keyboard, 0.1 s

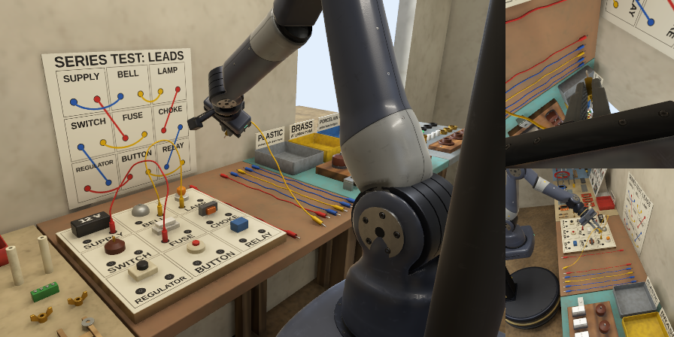R -63 246 967, -4 60 80, -76 -54 37, 10. Base. Camera 467, 0 34 94, 100 0 0

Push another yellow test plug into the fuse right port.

> a9 f7 s26 i1 q6 l6 x10
